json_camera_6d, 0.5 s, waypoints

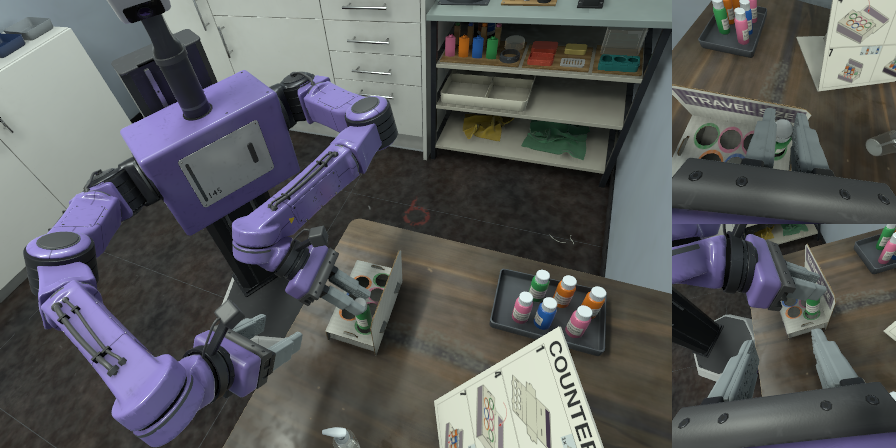R -92 169 643, 49 -12 86, 85 28 -45, 60. L 40 135 737, 83 53 17, -36 74 -56, 21. Base. Camera 777, -17 -65 -74
{"right": {"position": [-0.092, 0.169, 0.643], "rotation": [0.190, -0.951, -0.243, 0.849, 0.283, -0.446], "gripper": 0.060}, "left": {"position": [0.040, 0.135, 0.737], "rotation": [0.421, -0.409, -0.810, -0.362, 0.743, -0.563], "gripper": 0.021}, "base": [0.000, 0.000, 0.000]}

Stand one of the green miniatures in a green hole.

{"right": {"position": [-0.092, 0.169, 0.643], "rotation": [0.201, -0.947, -0.249, 0.845, 0.297, -0.445], "gripper": 0.060}, "left": {"position": [0.042, 0.147, 0.751], "rotation": [0.419, -0.407, -0.811, -0.372, 0.738, -0.563], "gripper": 0.000}, "base": [0.000, 0.000, 0.000]}
